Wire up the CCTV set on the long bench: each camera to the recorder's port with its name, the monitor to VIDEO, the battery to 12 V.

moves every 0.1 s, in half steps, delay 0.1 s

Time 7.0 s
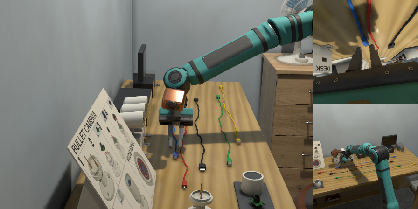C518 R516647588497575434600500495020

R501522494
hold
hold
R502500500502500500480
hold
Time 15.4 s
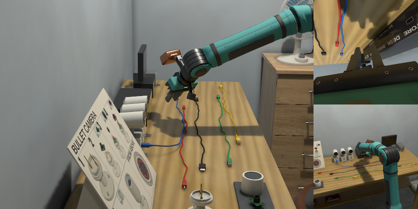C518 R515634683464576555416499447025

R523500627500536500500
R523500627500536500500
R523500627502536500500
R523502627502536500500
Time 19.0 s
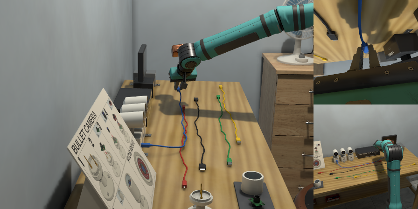C518 R524638735483576563403500474014

R490494427500458500500
R491498425500458500500
R491496425498458502500
R490498427498456502500
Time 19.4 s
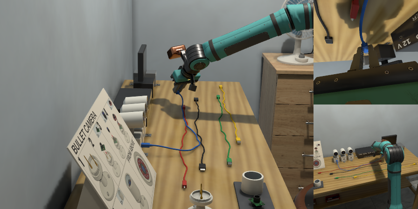C518 R522638721467576557414501449014

R491496425498456502500
R491496425500458500500
R493498425500458500500
R493496423498458500500
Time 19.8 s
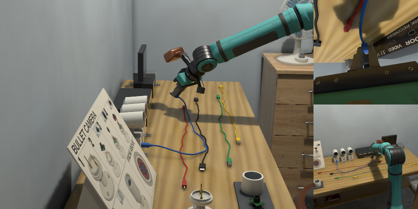C518 R520638707453576545431501427014

R493496423498458502500
R493496423498458502500
R493498423498456502500
R493498423498456500500
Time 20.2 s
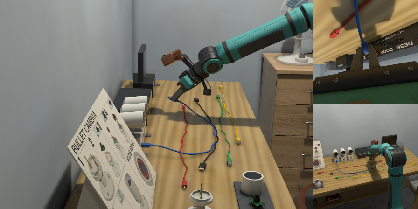C518 R518637692442576530454500411014

R491502425500458500500
R484508427500458500500
R477518434498460500500
R469530453498466500500
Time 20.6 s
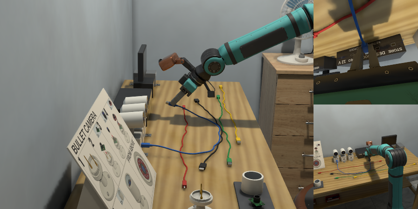C518 R516639678436576514480501402014

R467536473498476502500
R476526489498486502500
hold
hold
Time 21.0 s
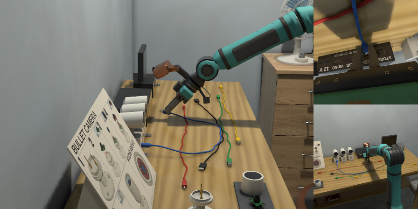C518 R510645673435576504494500400014

hold
hold
R493498505500500492500
R486496507499500484500
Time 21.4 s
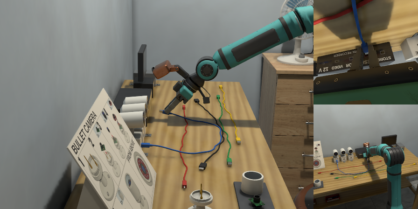C518 R510644673435576503495500400014

R477496512498500477500
R475496511498500477500
R471496512500500480500
R467496510499500484500
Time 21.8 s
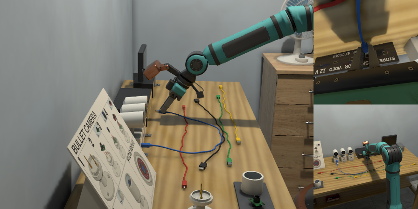C518 R506644675446584503495500400014

R468496508
R471496504
R475496501
R479496502
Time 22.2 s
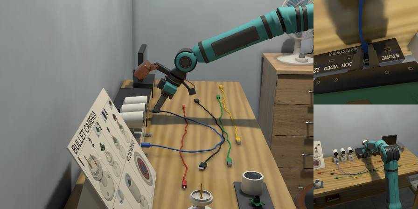C518 R499644676451587502495500400014

R479498502
R479498502
R484500501
R487500502
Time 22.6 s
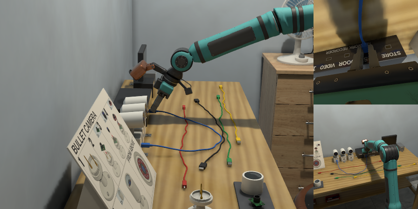C518 R496644676452588502495500400014

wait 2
R498498502
R502498500501500504511
hold
R504498499
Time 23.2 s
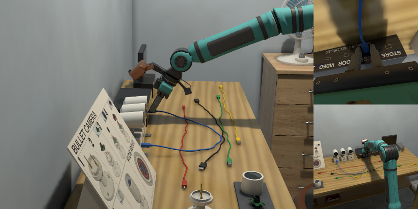C518 R496645676452588502495500400025

hold
R506494501500500500500
hold
R502496500
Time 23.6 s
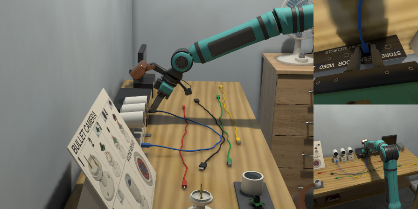C518 R496644676451587503495500400025

hold
hold
hold
R521476498500498502500
R544454493500494502500
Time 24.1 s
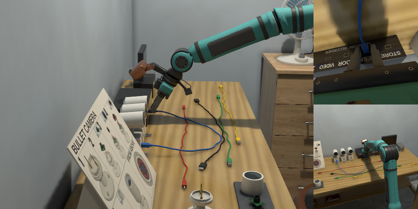C518 R496644676452587503495500400025

R572436478500486502500
R588438461500480502500
R597452444499472504500
R599464432499468504500
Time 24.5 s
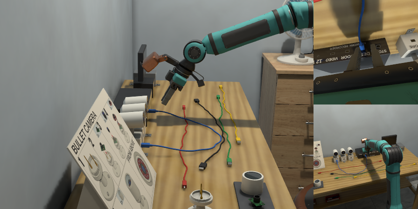C518 R510634671450587498505500400025

R599476424499464504500
R596482417497462504500
R593486413497460504500
R586490409497458504500
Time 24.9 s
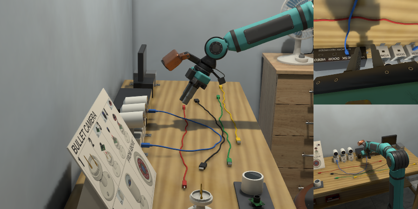C518 R528630656449585486528500404025

R576494407497456504500
R566498407495456503500
R559498408495456503500
R557500410495456503500
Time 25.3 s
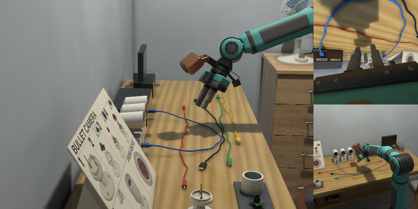C518 R541629639453583471553500415025

R557500410495456503500
R555500409495456503500
R553500409493456503500
R551502408493456503500
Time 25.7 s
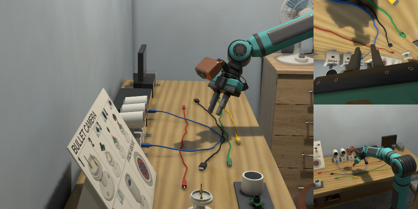C518 R552629622461582457575501433025

R543504411493458503500
R534508411493458503500
R522512413494456501500
R512514413494456501500
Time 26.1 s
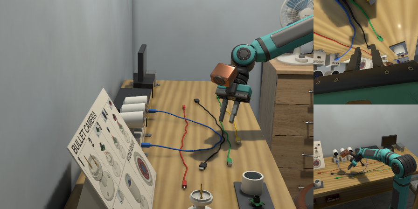C518 R559631605473579445590501456025

R502520411494456501500
R497526412494458501500
R495532422494466499500
R494532438496476499500
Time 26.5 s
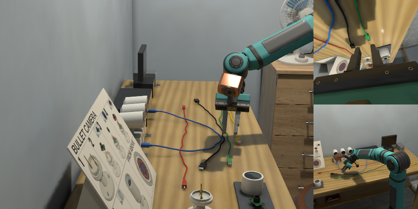C518 R560635589489577438598500482025

R497522463
hold
hold
hold
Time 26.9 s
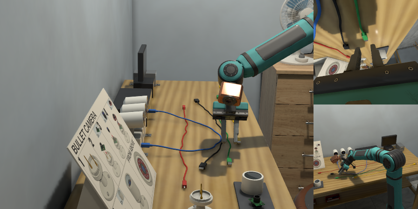C518 R559639582494577436599500490025

hold
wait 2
R500514488
R501530474
R500544467500498500500
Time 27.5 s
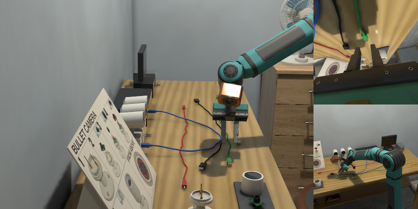C518 R559641581494577436599500490025

R500546471
R500542480
R500536488
R501522494
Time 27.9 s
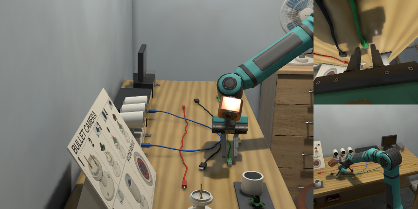C518 R558650576494577436600500491025

hold
hold
R502496502500500500475
hold
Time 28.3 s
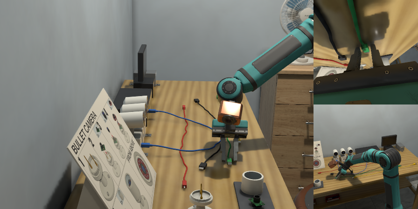C518 R558652575494577436600500491025

hold
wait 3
R505468503500506502500
R503442505500514502500
R494426511500528500500
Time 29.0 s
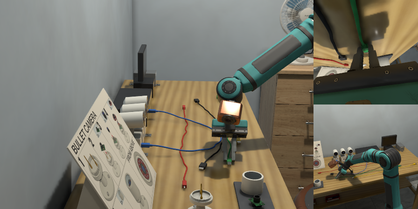C518 R558651575494577436599499490014

R478436518500536500500
R464454525500542500500
R457474530500542502500
R452488533500544502500
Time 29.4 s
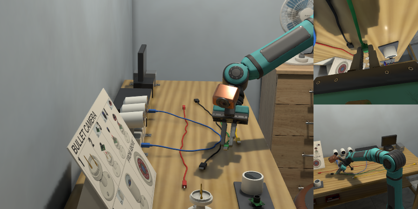C518 R555639578481577439595499469014

R451494533502544502500
R451496533502544500500
R449496532502542500500
R448498534500542502500
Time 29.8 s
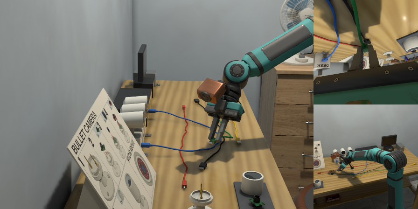C518 R545638584464577447583499444014

R450496535500542502500
R452496535500544502500
R452496535502544502500
R452496535502544502500
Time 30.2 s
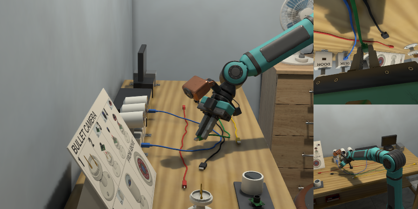C518 R535638591451577458564499423014

R452496535502542500500
R452496537500542500500
R452498537500542500500
R452496537502544502500
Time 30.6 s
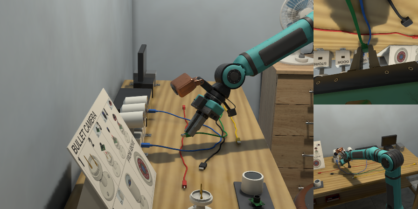C518 R526638597442577474540499409014

R450500537502544502500
R446508536502544500500
R442518533500542500500
R446530526500534500500
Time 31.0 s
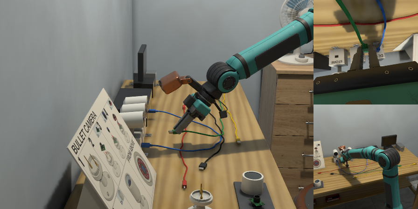C518 R516638604436577491513499401014

R454534517502526502500
R471524511
hold
R500496502500502500500
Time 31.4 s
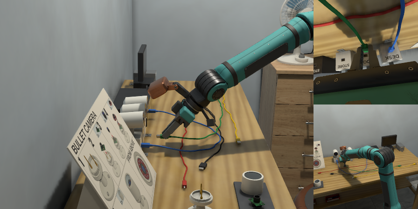C518 R507645608436577503496500400014

R504496501
hold
R500498502
R484496509
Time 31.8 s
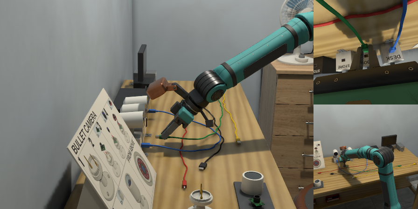C518 R506645608436577504495500400014

R466498518
R456498518
R456498514
R466496507
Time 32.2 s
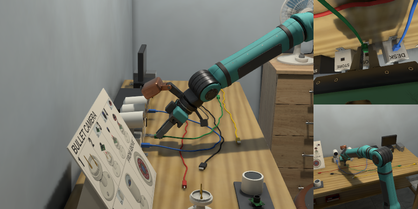C518 R501645610436577503495500400014

R473496505
R479496502
R481496502
R477498502
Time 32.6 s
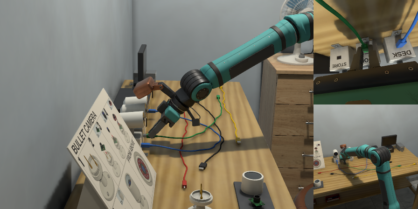C518 R495645611436577503495500400014

R479500502
R483500503
hold
hold
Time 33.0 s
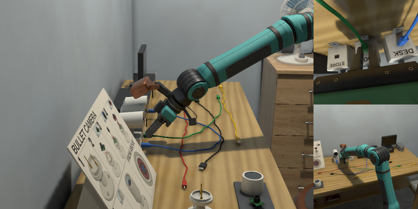C518 R493645611437577504495500400014

R498500500500500502500
R504498499500500502511
hold
hold
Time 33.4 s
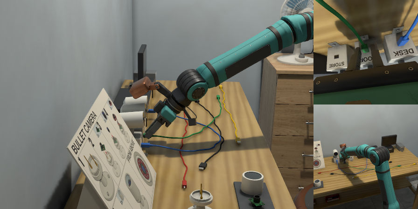C518 R493645611437577503495500400025

hold
hold
hold
R522476504500504500500
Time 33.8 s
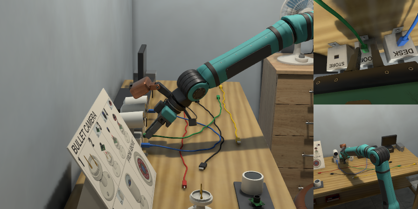C518 R493645611436577503495500400025

R542456513500512500500
R566440536500522500500
R575444562500530500500
R574460586500536500500
